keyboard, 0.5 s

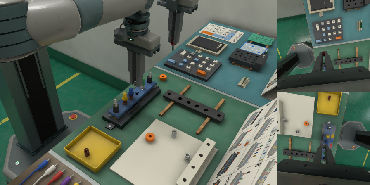R -6 504 676, -1 100 0, -81 0 59, 12. L 127 473 883, 0 100 0, 80 0 -60, 10. Base. Camera 622, 0 63 77, 100 0 0

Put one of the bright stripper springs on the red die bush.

R> d1 f40 w12 x12 L> x10
